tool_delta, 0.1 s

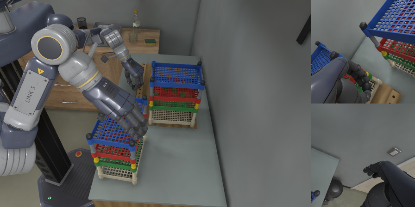R -71 420 348, 0 100 0, 95 0 -30, 96, tips 15 -12 123, 21 106 124, 4 106 125, -13 107 122, -28 104 102. L -81 682 799, 0 100 0, -84 0 54, 15, tips 15 -31 124, 24 -61 125, 6 -60 125, -10 -42 56, -22 -41 51. Base. Camera 945, 3 71 71, 100 -4 0

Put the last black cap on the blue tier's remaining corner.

R500500500500500500500 L478499455500500492486t501490497i499506498m500505498r500500500l501500501 B500500500
